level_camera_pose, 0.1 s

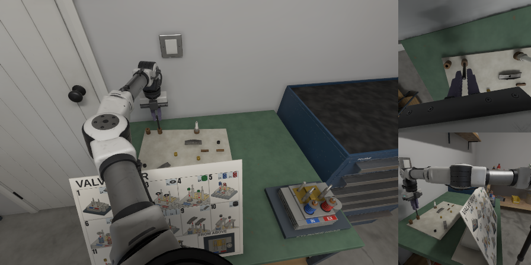R -187 551 656, -1 100 0, 99 1 14, 12. Base. Camera 658, 0 70 71, 100 0 0
R453638414499600500599501514012 B500500500

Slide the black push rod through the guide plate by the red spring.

R453638414499600500599501514010
